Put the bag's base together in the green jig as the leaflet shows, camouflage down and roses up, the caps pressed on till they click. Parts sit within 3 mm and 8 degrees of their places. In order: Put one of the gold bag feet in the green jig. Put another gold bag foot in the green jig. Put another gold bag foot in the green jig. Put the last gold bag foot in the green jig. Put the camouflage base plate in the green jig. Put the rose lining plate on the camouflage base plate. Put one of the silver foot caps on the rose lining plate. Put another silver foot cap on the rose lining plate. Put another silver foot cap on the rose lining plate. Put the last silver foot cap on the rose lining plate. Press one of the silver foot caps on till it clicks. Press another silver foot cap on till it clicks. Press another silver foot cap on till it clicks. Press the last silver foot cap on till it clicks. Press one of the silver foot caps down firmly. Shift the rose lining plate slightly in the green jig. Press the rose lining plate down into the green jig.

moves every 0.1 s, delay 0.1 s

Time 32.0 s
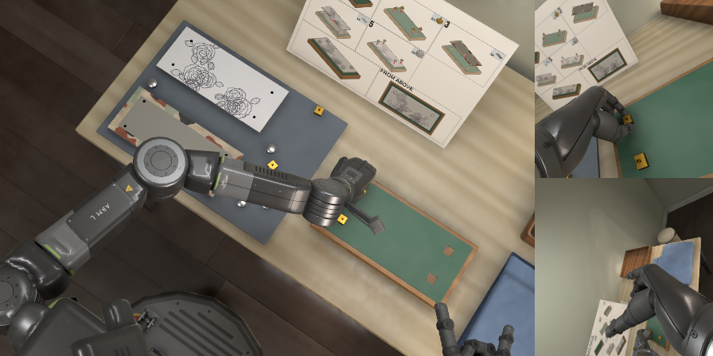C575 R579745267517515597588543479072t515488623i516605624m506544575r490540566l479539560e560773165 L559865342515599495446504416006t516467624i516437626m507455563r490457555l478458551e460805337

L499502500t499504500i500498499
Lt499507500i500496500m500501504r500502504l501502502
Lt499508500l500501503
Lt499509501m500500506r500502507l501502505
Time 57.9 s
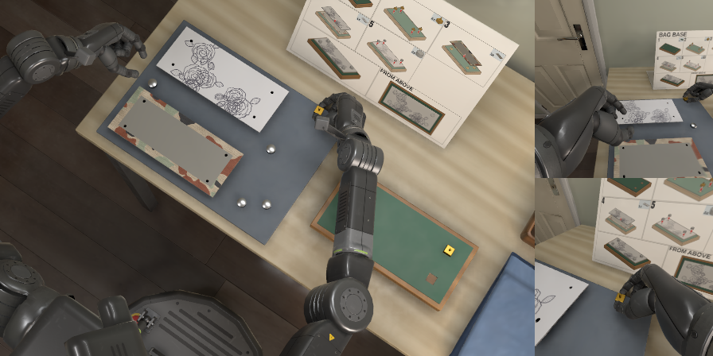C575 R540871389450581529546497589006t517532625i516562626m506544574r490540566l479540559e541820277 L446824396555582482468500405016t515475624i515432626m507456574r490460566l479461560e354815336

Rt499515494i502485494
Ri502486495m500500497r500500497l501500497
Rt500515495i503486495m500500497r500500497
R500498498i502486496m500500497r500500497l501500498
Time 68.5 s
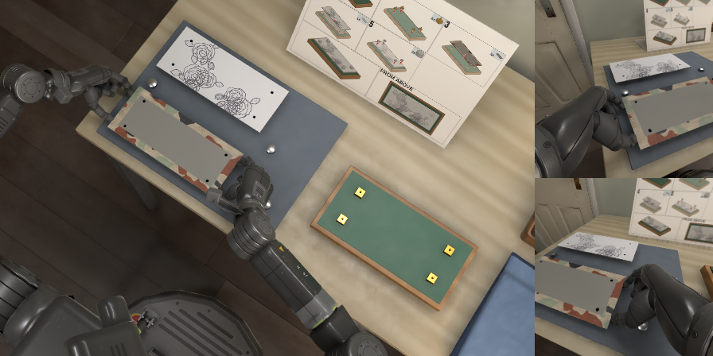C575 R491870351453582532556500583037t514511624i514582625m507543574r490541566l479539560e551839253 L429869392548582468445500417037t514489624i514418626m507456574r490460566l479461560e350830322

Rt502500500 L502499498i501499500
Ri501500500
R499497499 L502497498t503500501
R499487499t503500500 L503487498i502500500
R502476498e507488506 L505475496t503500500
R510470495i502500500e513483501 L514469492
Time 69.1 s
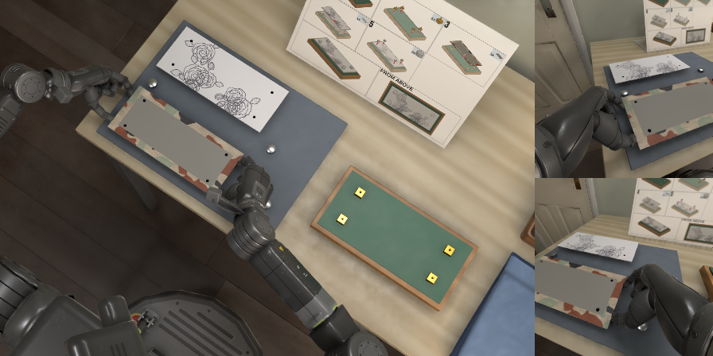C575 R492868351453582532556500583037t513511624i514582625m507543574r490541566l479539560e551838254 L429868392547582468445500417037t513489625i514418625m507456574r490460566l479461560e349829322

R521470490t504500500e519482493 L524471487500501500500t503500500
R533476485e524483481 L536477482t504500500i501500500
R541485481 L544485478500500500500
R545488479t504501500 L549489477
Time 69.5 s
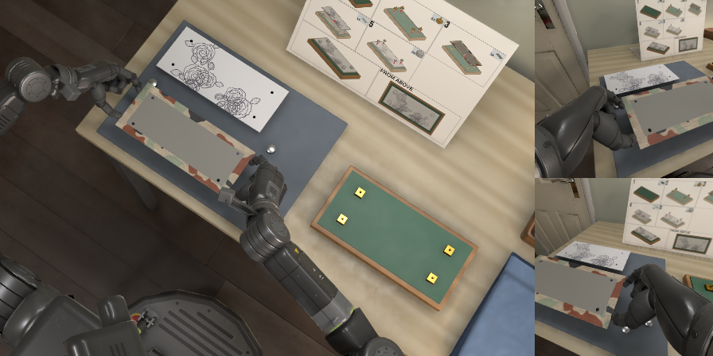C575 R500857347453582532556500583037t514511624i515582625m507543574r490541566l479539560e559831250 L437857388547582468444500417037t514488624i515418625m507456574r490460566l479461560e349825325

R545491478 L549491476
R546494479t504501501 L550494476
R546495479e519481462 L550495476t504501500
R546497478500499500500e517479462 L550497476
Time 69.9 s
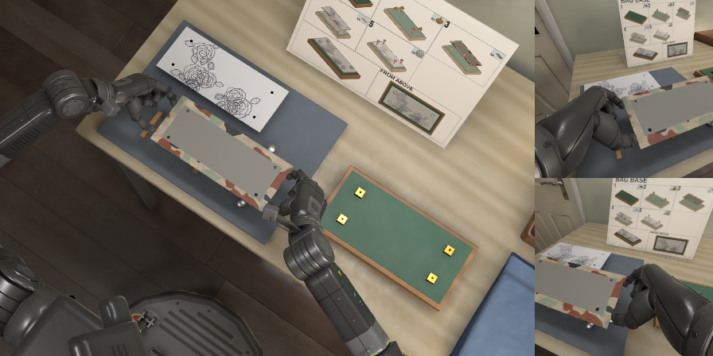C575 R520854338453582532556500583036t514511624i515582625m507543574r490541566l479539560e569825234 L457854379547582468444500417037t515488624i515417625m507456574r490460566l479461560e357830330

R546498478t505500500 L550498475
R547499478 L550499475
R547498479 L550499476
R547499479 L551499475
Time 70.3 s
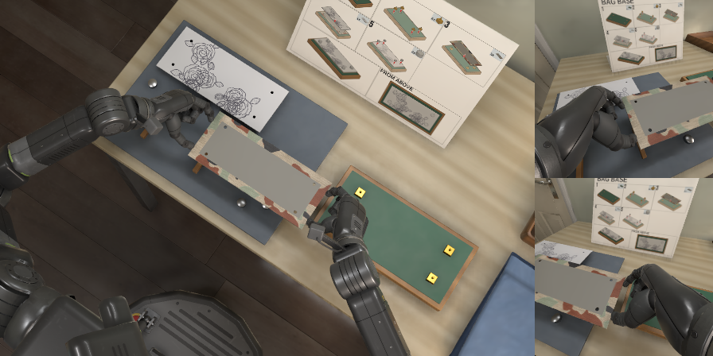C575 R540854329453582531556500583036t515512624i516582625m507543574r490541566l479539560e575818219 L477853370547582468444500417037t515489624i515418625m507456574r490460566l479461560e372838335

R546499479i500500501 L550499476
R546498479 L550499476
R546498479 L550499475i501500501
R545498479 L549499476t503500501
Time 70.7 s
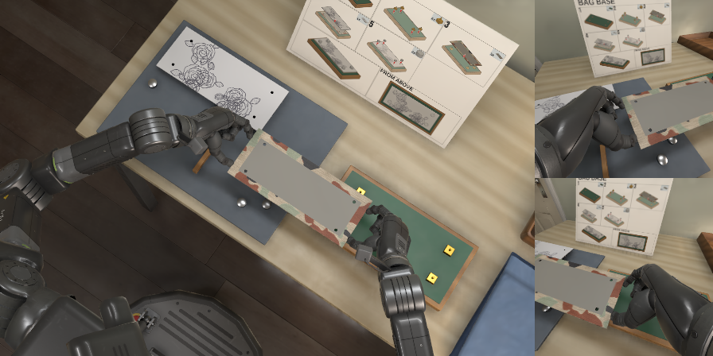C575 R561854320453582531556500583037t515511624i515583626m507543574r490541566l479539560e576811206 L498853361547582468444500417037t515489624i515418625m507456574r490460566l479461560e391845337

R545499479t501503500i500499499 L549499476
R545499480t501508500i501494499m500500498r500500498l500500498 L549499476500499500500
R545499480t501513499i501489499m500500497r500500497e500494492 L549499476t502500500
R545499480t502508499i501491499m500500497l501500497 L548499476t500495499i500505499m500500499r500500499l500500499
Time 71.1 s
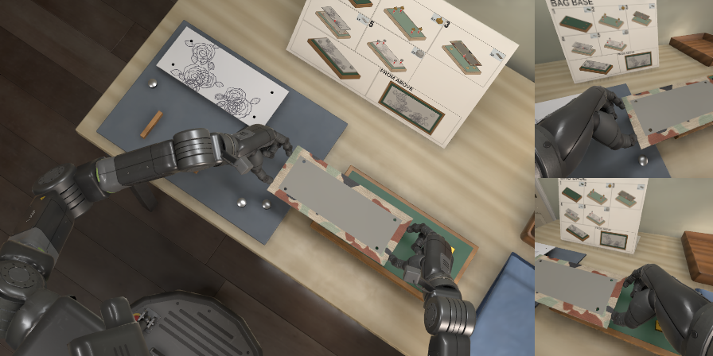C575 R581854311453582532556500583035t514513624i515582625m507543574r490541566l479539559e576808199 L518854352547583468445499417037t515489625i515418626m507456574r490460566l479461560e411848335

R544498480t502502500i501496500m500500497r500500497 L547500476t501490499i501509499m500500497r500500497l500500497e542493496
R543499480500499500500t501496500i501502500m500500497r500500497l500500498 L546500477t501489499i500510499l501500497e539487500
R539502482t501495501i500504501m500500497l500500498 L542501480t502495500i501505500m500500497r500500497e536489496
R525508489t501495500i500504500r500501498l500501499 L529507486t501501500i500499500m500500497r500500497l501499497
